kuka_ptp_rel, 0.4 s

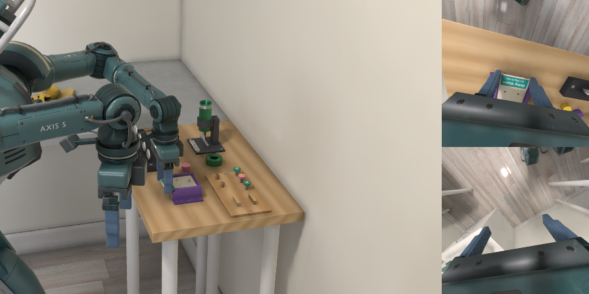R joints -21 124 36 104 123 -92 32, 394 -336 309, 0 0 -100, 0 100 0, 110. L joints 72 64 -84 114 78 -84 71, 400 285 39, 0 1 -100, -36 93 1, 60. Torso joints 356. Base. Camera 588 -1384 976, -2 90 -44, 100 5 4

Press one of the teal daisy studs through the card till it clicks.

L: PTP_REL {A1 -0.05, A2 -0.02, A3 -0.01, A4 -0.03, A5 -0.05, A6 0.07, A7 0.00}
L: GRIP(69.5)
